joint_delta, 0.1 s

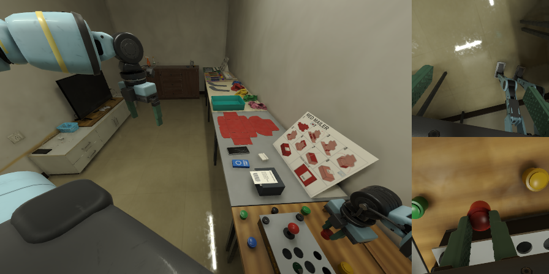R joints 83 45 -85 89 -105 79 103, 502 -267 88, 1 1 -100, -84 -54 -1, 22. L joints -6 125 25 100 122 -85 22, 419 424 414, 0 0 -100, 0 -100 0, 110. Torso joints 489. Base. Camera 129 39 647, 72 37 -59, 45 -89 0

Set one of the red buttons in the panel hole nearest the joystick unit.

R512510498601498534592490 L499500500500500500500500 B500500500
